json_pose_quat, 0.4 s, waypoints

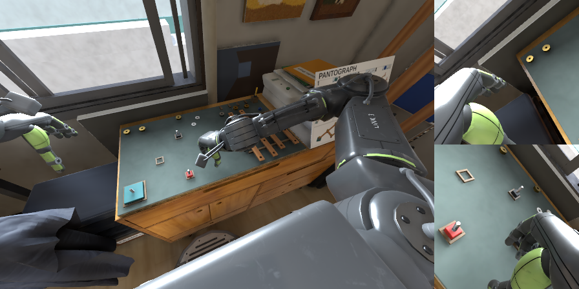R 372 -109 66, 0 0 -100, 94 35 0, 37, tips 15 11 124, 15 82 126, 6 44 75, -10 40 65, -21 39 59. L 440 250 207, 0 0 -100, -100 0 0, 96, tips 15 12 123, 21 -106 124, 4 -106 125, -13 -107 122, -28 -104 102. Base. Head -21 51. Camera 93 -28 500, 58 -23 -78, -36 -93 0
{"right": {"position": [0.372, -0.109, 0.066], "rotation": [0.001, 0.571, 0.821, 0.000], "gripper": 0.037, "thumb": [0.015, 0.011, 0.124], "index": [0.015, 0.082, 0.126], "middle": [0.006, 0.044, 0.075], "ring": [-0.010, 0.040, 0.065], "little": [-0.021, 0.039, 0.059]}, "left": {"position": [0.440, 0.250, 0.207], "rotation": [0.001, 0.706, -0.708, 0.000], "gripper": 0.096, "thumb": [0.015, 0.012, 0.123], "index": [0.021, -0.106, 0.124], "middle": [0.004, -0.106, 0.125], "ring": [-0.013, -0.107, 0.122], "little": [-0.028, -0.104, 0.102]}, "base": [0.000, 0.000, 0.000], "head": [-0.372, 0.890]}

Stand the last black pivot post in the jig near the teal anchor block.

{"right": {"position": [0.384, -0.199, 0.078], "rotation": [0.000, 0.403, 0.915, -0.002], "gripper": 0.016, "thumb": [0.015, 0.026, 0.124], "index": [0.015, 0.069, 0.126], "middle": [0.006, 0.043, 0.074], "ring": [-0.010, 0.039, 0.065], "little": [-0.022, 0.039, 0.060]}, "left": {"position": [0.440, 0.250, 0.206], "rotation": [0.001, 0.707, -0.708, 0.000]}, "head": [-0.370, 0.891]}
